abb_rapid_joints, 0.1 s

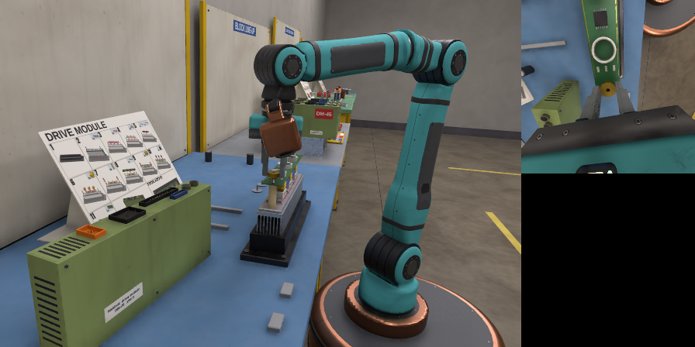R joints -44 -12 109 0 83 -50, 405 327 201, 0 0 -100, -100 -6 0, 27. Camera 297 1130 433, 16 -95 -28, -98 -18 4
MoveAbsJ [-43.6,-11.7,109.1,-0.1,82.5,-50.0], vmax, fine, tool0;
g_MoveTo 26.8;

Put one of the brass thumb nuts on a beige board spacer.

MoveAbsJ [-43.6,-11.7,109.6,-0.1,81.9,-50.0], vmax, fine, tool0;
g_MoveTo 0.0;
